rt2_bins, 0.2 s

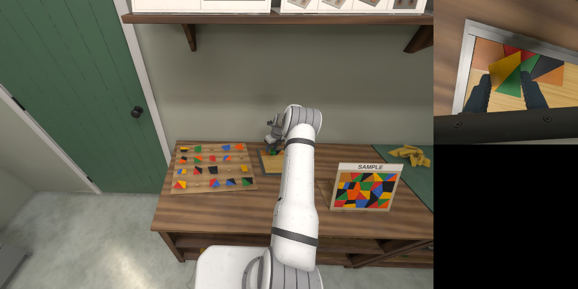R 728 -160 832, 5 1 -100, 40 -92 1, 39. Base. Camera 6 152 1568, 72 2 -70, 3 -100 0

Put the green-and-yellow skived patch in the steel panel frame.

0 133 97 128 124 126 206 173 128 128 128
